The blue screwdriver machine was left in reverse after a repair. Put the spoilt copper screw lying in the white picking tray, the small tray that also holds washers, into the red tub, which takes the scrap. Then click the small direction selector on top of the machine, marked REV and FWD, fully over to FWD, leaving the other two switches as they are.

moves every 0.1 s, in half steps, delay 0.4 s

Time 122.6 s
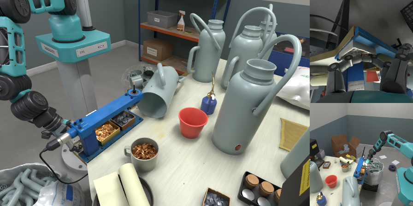C537 R439638362553584507494496600000t500494608i519582612m500506609r481582612

Ri500496503r500496503
R500504503i500495504r500495504
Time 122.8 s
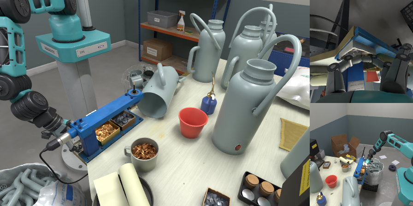C537 R439638362553584507494496600000t500493608i519583612m500506608r481583612

R500500503497500500500
R501494502
R500490500i500500499r500500499
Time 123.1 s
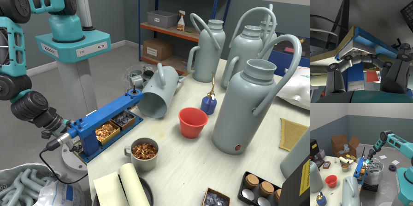C537 R439638362553584507494496600000t500493607i519580614m500506608r481580614

R500484500t500502499m500497499
R500482500i500503497r500503497
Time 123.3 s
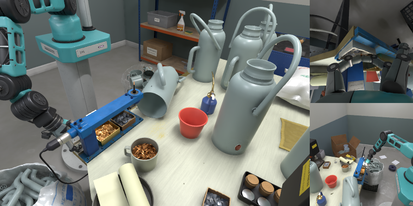C537 R439638362553585507494496600000t500493607i519578615m500506608r481578615

R500488500i500505496r500505496
R500496500
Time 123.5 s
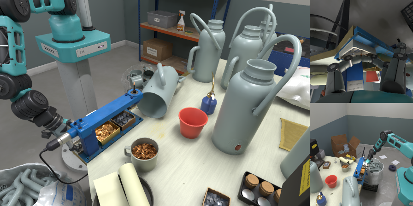C537 R439637362553585506494497600000t500493608i519576617m500506608r481576617

Ri500506496r500506496
Ri500506496r500506496
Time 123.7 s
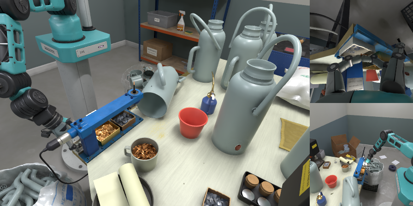C537 R439636362553585506494497600000t500493608i519574618m500506608r481574618

R497494503
R481464514495506504500
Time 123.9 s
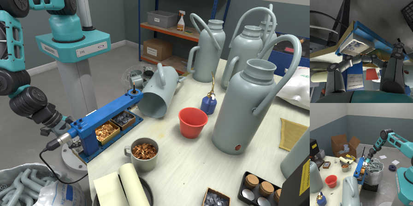C537 R439634362553585506494497600000t500493608i519574618m500506609r481574618

R466432525489512509500
R471414528491510511500
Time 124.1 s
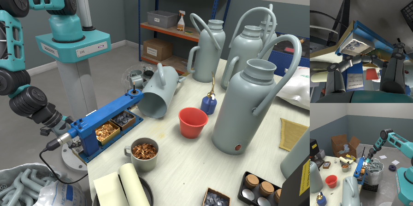C537 R439634362553585506494497600000t500493608i519575617m500506609r481575617

R487408525492506509500
R501406504491506508500
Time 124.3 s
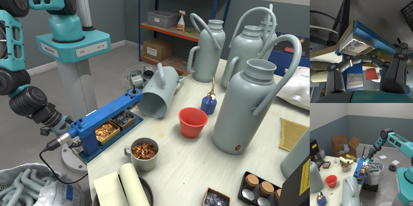C537 R439634362553585506494497600000t500493608i519579615m500506609r481579615

R512404487490504506500
R528410483492504507500
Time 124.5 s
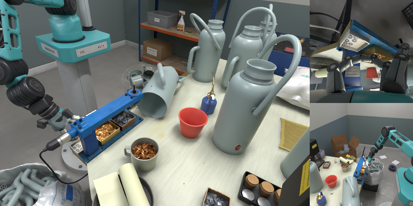C537 R435627365551586500499501600000t500493608i519580614m500506609r481580614

R540416491498506507500
R555424508505508506500
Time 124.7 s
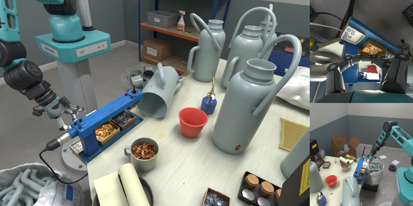C537 R433617367548588496501504600000t500493608i519580614m500506609r481580614

R565434523511508506500
R573454537514508507500
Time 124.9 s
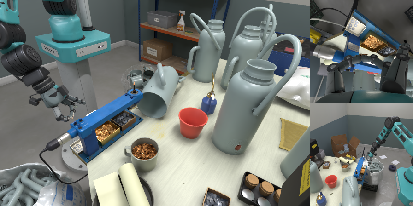C537 R434606366545589491503508600000t500493608i519580614m500506609r481580614

R576472548517506504500
R581486546517504504500
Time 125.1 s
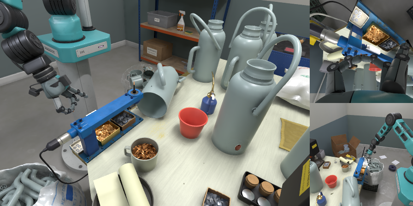C537 R439597365543590489505509599000t500493608i519580614m500506609r481580614

R588492540514502504500
R593494530510502502500
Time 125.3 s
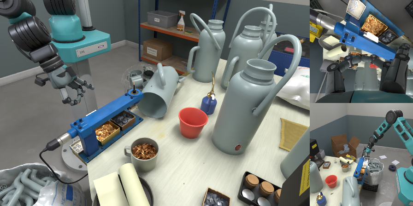C537 R445589368540591492508506600000t500493608i519580614m500506609r481580614

R597492519507502499500
R597492511
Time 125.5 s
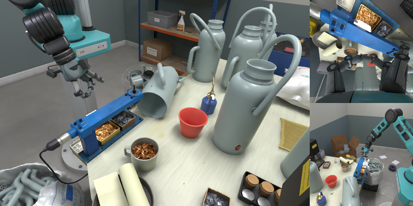C537 R454586373538592496510500599000t500493608i519580614m500506609r481580614

R597494505500500497500
R596496504
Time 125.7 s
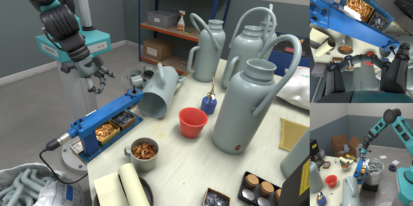C537 R463585378537593501511494599000t500493608i519580614m500506609r481580614

R599500504499498496500
R600504505498498494500
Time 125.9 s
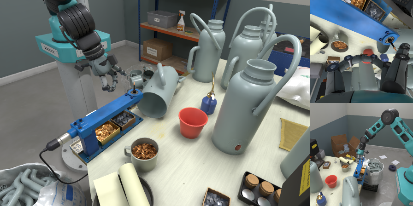C537 R474584380537593503512492599000t500493608i519580614m500506609r481580614

R597508508498498494500
R597514511498498494500
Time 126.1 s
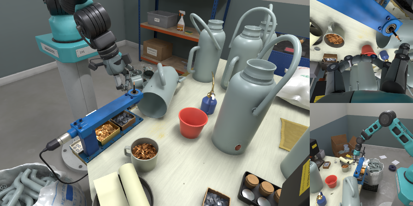C537 R484584381537593504512491599000t500493608i519580614m500506609r481580614

R594520513498498494500
R592526517499498496500
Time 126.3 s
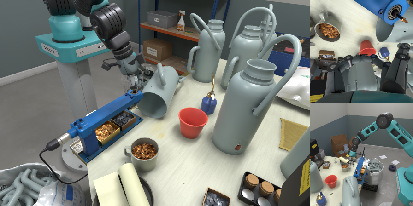C537 R495583381538592504511491599000t500493608i519580614m500506609r481580614

R588532521499496496500
R585542527499496496500
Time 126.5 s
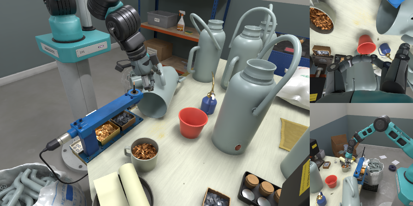C537 R506584382540592503510492599000t500493608i519580614m500506609r481580614

R575542528499496496500
R544526517
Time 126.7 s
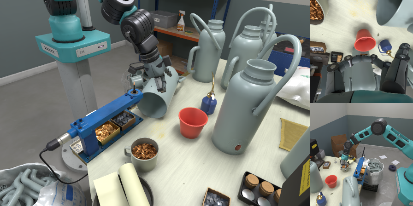C537 R516586384542591503509492599000t500493608i519580614m500506609r481580614

R515510505
hold
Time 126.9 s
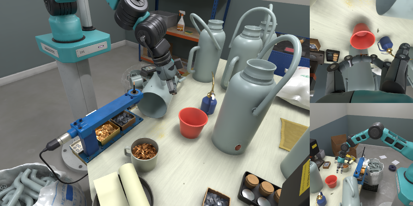C537 R526590386543590504508492599000t500493608i519580614m500506609r481580614

hold
R516528500497500505500
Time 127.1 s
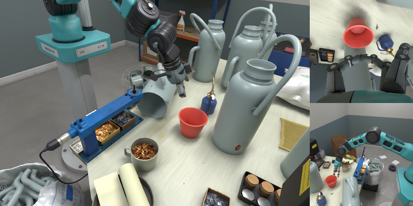C537 R535595390544590504506493600000t500493608i519580614m500506609r481580614

R531558496495500510500
R534576497495500510500
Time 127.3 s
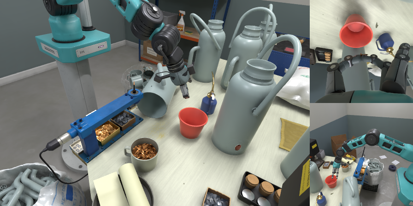C537 R536596390544590504506493600000t500493608i519580614m500506609r481580614

R525574492497500505500
R520576496
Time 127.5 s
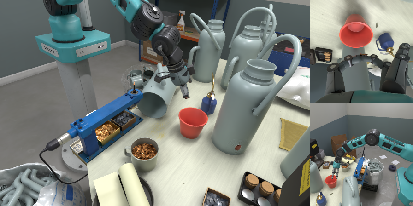C537 R537596390544590504506493600000t500493608i519580614m500506609r481580614

R513576494
R506556498
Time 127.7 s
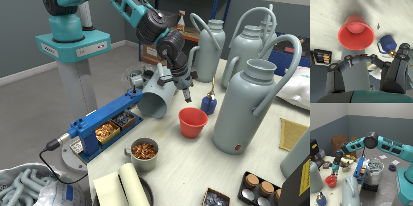C537 R540602390541591502506495600000t500493608i519580614m500506609r481580614

R502532499
R502512499
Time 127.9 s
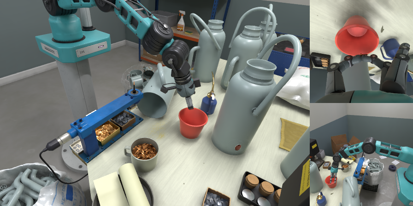C537 R543610389538592501506496600000t500493608i519580614m500506609r481580614

R500504500
hold
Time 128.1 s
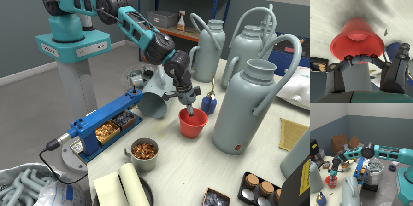C537 R544619389538592501506496600000t500493608i519580614m500506609r481580614

R500500500
hold
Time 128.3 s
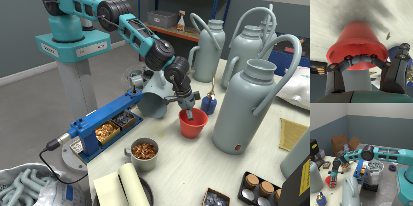C537 R544622389538592501506496600000t500493608i519580614m500506609r481580614

Rt500501499i500502498m500498499r500502498
Rt500500499i500504497m500499500r500504497
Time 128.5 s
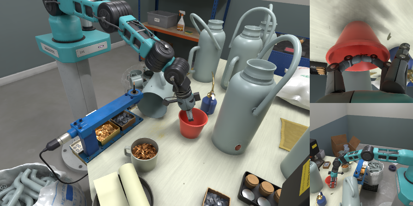C537 R545623389538592501506496600000t500493608i519580614m500506609r481580614

Rt500498500m500502500
Rt500494500i500506495m500506500r500506495
Rt500493500i500503497m500507500r500503497
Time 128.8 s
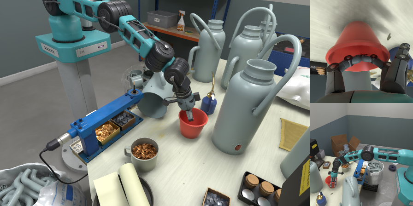C537 R545623389538592501506496600000t500493608i519580614m500506609r481580614

Rt500495500i500503497r500503497
hold
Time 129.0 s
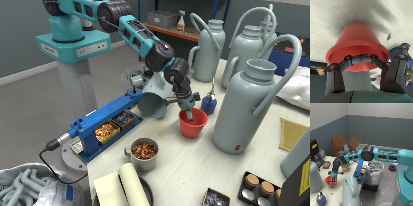C537 R545623389538592501506496600000t500493608i519580614m500506609r481580614

hold
hold
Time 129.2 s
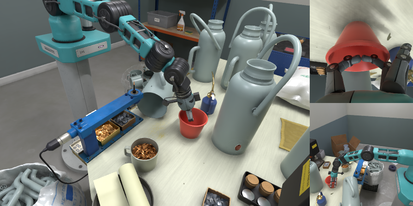C537 R545623389538592501506496600001t500491608i519583612m500507609r481583612

hold
hold
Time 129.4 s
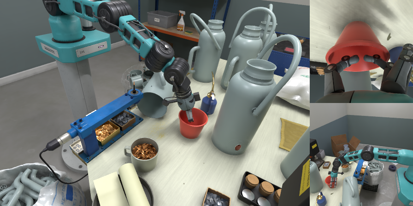C537 R545623389538592501506496600009t500487608i519584610m500511609r481584610

hold
hold
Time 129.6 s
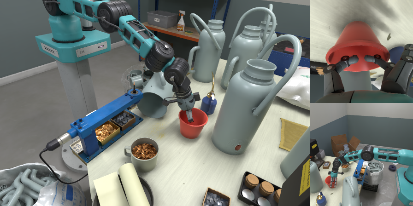C537 R545623389538592501506496600011t500487607i519585609m500512609r481585609

hold
hold
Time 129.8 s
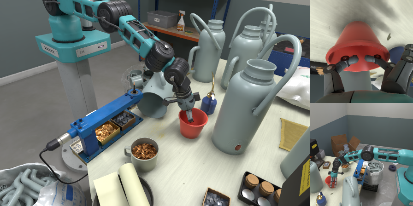C537 R545623389538592501506496600011t500487607i519586609m500513609r481586609

R500482500500502503500
R500460500
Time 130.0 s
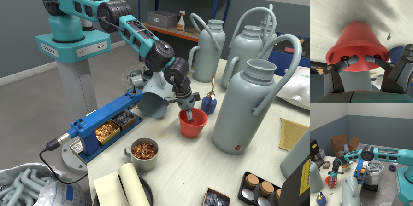C537 R545623389538592501506496600011t500486607i519586609m500513609r481586609

R498442501
R493436504
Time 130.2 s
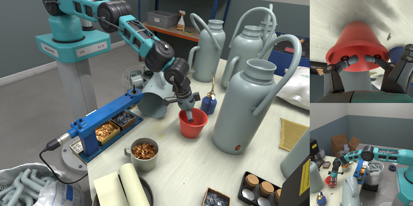C537 R545623389538592501506496600011t500486607i519586609m500513609r481586609

R478426506
R467426505
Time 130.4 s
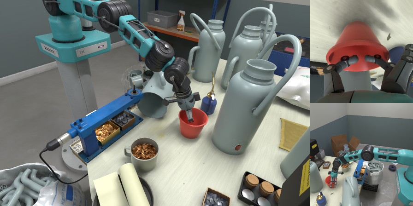C537 R544622389538593501506496600011t500486607i519586609m500513609r481586609

R474452504
hold
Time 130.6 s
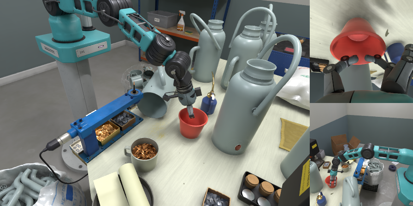C537 R544616389537593501507497600011t500486607i519586609m500513609r481586609

hold
hold
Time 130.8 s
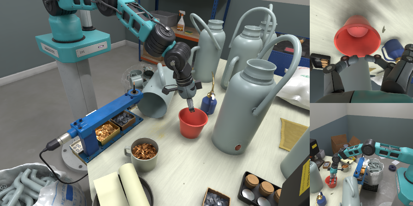C537 R542608389538593501507497600011t500486607i519586609m500513609r481586609

hold
hold
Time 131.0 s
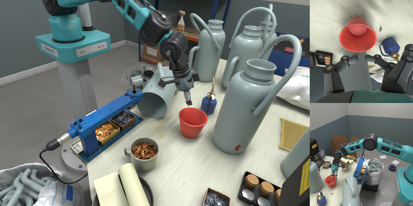C537 R539602390538593500507497600011t500486607i519586609m500513609r481586609

hold
hold
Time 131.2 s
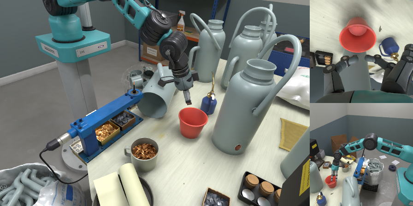C537 R539602390537593501507497600011t500486607i519586609m500513609r481586609

hold
R464482486498500504500t500498500m500502500
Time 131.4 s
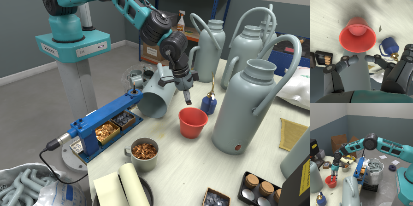C537 R539602390537593501507497600011t500486607i519586609m500513609r481586609

R428466473495502507500t500494500m500505500
R414464466494504505500t500491501m500509500
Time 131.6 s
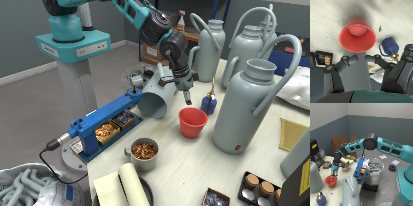C537 R539602390537593501507497600011t500486607i519586609m500513609r481586609

R414472466494502505500t500489501m500511500
R412474463495502507500t500489500m500510500
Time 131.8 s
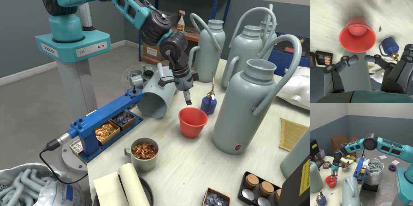C537 R539602390537593501507497600011t500486607i519586609m500513609r481586609

R413478467495502507500
R410484467494502505500
